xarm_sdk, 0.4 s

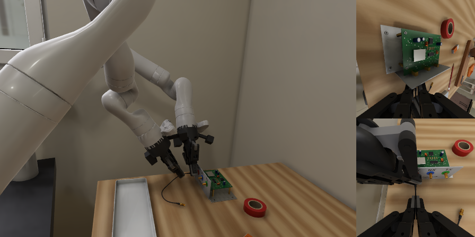R 549 -74 52, 57 -13 -81, -21 -98 0, 1. L 605 -76 52, -11 -61 -78, -14 -77 62, 7. Camera 237 -654 425, 44 85 -28, 89 -45 5
right.set_servo_cartesian([549.3, -74.0, 52.3, 179.9, -36.0, -12.3])
right.set_gripper_position(10)
left.set_servo_cartesian([605.3, -75.8, 52.0, 141.4, 0.0, -10.7])
left.set_gripper_position(68)

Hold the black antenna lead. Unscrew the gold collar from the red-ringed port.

right.set_servo_cartesian([549.4, -74.0, 52.2, 179.8, -35.9, -12.3])
right.set_gripper_position(5)
left.set_servo_cartesian([604.7, -73.6, 48.5, 127.8, 0.0, -10.4])
left.set_gripper_position(218)
